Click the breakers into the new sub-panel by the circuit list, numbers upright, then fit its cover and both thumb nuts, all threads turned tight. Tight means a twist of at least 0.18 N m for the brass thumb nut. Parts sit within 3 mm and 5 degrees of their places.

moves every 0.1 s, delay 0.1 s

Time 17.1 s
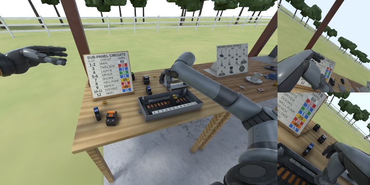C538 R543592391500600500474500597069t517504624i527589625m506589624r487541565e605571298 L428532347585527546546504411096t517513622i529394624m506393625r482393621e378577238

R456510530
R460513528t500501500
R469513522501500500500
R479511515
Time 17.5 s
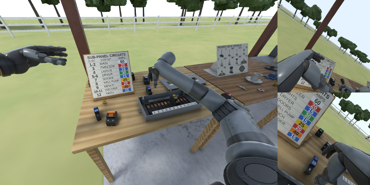C538 R524597405500600499473501596069t517504624i527589625m506589624r487540566e585574314 L428532347585527546546504411096t517513622i529394624m506393625r482393621e379577238

R490506507
hold
hold
hold
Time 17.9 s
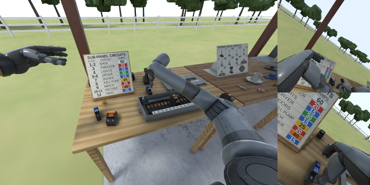C538 R521598407500600500473500596068t517504624i527589625m506589624r487540566e582575315 L428532347585527545546504411096t517513622i529394624m506393625r482393621e378577238

R500504500t500502500i500498500m500497500
R500509501t500505500i500496500m500495500
R500514501m500495500
R500517500t500504500i500496500m500495500
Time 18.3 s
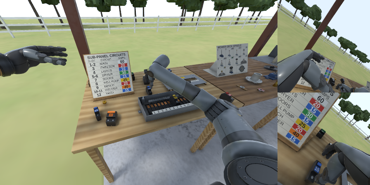C538 R521601407500600500473500596063t517507624i527587625m506586624r487540566e583576315 L428532347585527545546504411096t517513622i529394624m506393625r482393621e378577238

R500518500501501500500t500504500i500496500m500495500
R500517500t500504500i500496500m500495500
R500512500500500500500t500504500i500496500m500495500
R501508500t500504500i500495500m500495500
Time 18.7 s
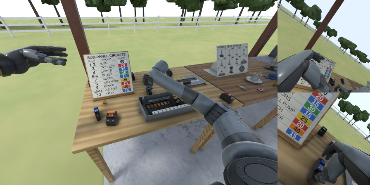C538 R521609407500600500474500596052t517512624i527581625m506579624r487540566e583580314 L428532347585527545546504411096t517513622i529394624m506393625r482393621e378577238

R500504500t500504500i500495500m500495500
Rt500504500i500495500m500495500
R500501500t500504500i499495500m500495500
Rt500504500i499494500m500495500
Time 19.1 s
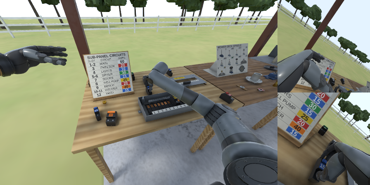C538 R521610407500600500473500596043t517516624i526576625m506574625r487540566e583580313 L428532347585527545546504411096t517513622i529394624m506393625r482393621e378577238

Rt500504500i499494500m500495500
Rt500505500i499494500m500501500
Rt500505499i500496499m500498499
R500499500t501518496i499492497m500492497r500500498
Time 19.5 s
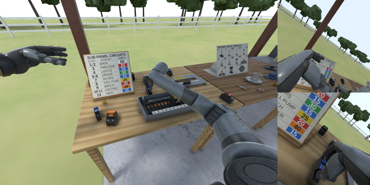C538 R521610407500600500473500596037t517518624i526571625m506572625r487540566e583580313 L428532347585527545546504411096t517513622i529394624m506393625r482393621e378577238

Rt503529492i499486496m500485495r500500497
Rt503532490i499484495m500484494
R500498499t503532490i499483495r500500497
Rm500484494r500500497
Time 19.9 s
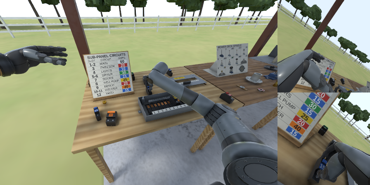C538 R521610407500600500473500596034t516520623i526570624m506571624r487540563e583580313 L428532347585527545546504411096t517513622i529394624m506393625r482393621e378577238

hold
R500497500t504532490r500500497
R500490500
R500480500
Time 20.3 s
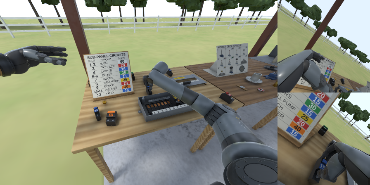C538 R521608407500600500474500596034t516520623i526570624m506571624r487540559e583579313 L428532347585527545546504411096t517513622i529394624m506393625r482393621e378577238

R500470500r500501498
R501463499e500483506
R503460498e502481505
R506462497r500501499
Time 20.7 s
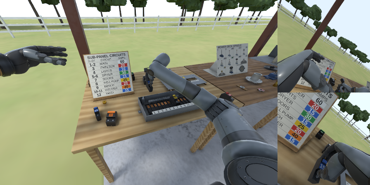C538 R521594407500600501474499596034t516520623i526570624m506571624r487541558e583573316 L428532347585527545546504411096t517513622i529394624m506393625r482393621e378577238

R516471494
R527480490
R540491486
R547497484
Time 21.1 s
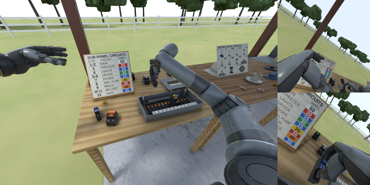C538 R533585403500600501474499596034t516520623i526570624m506571624r487542557e591570312 L428532347585527545546504411096t517513622i529394624m506393625r482393621e379577238

R549500483
R550499482
R549500482
R549501482
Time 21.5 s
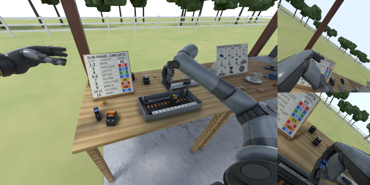C538 R554585395499600501474499596034t516520623i526570624m506571624r487542557e606568299 L428532347585527545546504411096t517513622i529394624m506393625r482393621e378578238

R549503483
R549505483
R547506483
R543507485
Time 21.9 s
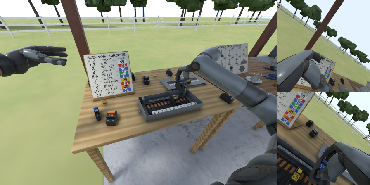C538 R573587389499600501474499596034t516520623i526570624m506571624r487542557e614565288 L428532347585527545546504411096t517513622i529394624m506393625r482393621e378578238

R534506488
R523505492e506501486
R512502496
R504500499500500499500
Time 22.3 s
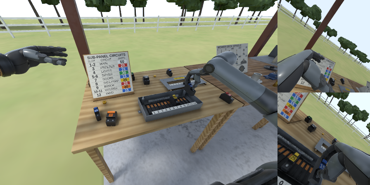C538 R586589384499600500474499596034t516520623i526570624m506571624r487542557e618566278 L428532347585527545546504411096t517513622i529394624m506393625r482393621e378578238

hold
hold
R499506502500500499500
R499514503
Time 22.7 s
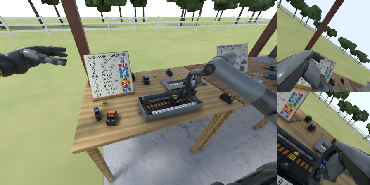C538 R586589384500600501474499596034t516520623i526570624m506571624r487542557e619566278 L428533347585527545546504411096t517513622i529394624m506393625r482393621e378578238

R500522502
R500526501
R500527500
R500525500500499500500
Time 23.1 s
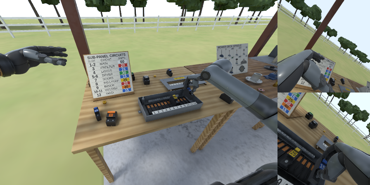C538 R586599385501600500474500596034t516520623i526570624m506571624r487542557e618569277 L428533347585527545546504411096t517513622i529394624m506393625r482393621e378578238

R500520499
R500515499
R500511500
R500509500
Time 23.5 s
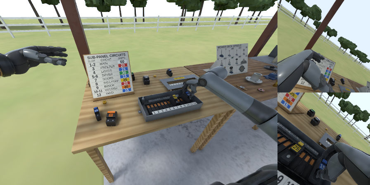C538 R586608385501600501473500596034t516520623i526570624m506571624r487542557e618573276 L428532347585527545546504411096t517513622i529394624m506393625r482393621e378578238

R500510500t505532490i499483496m500484495r500501499
R500513500
R501516500
R500517500t503532490
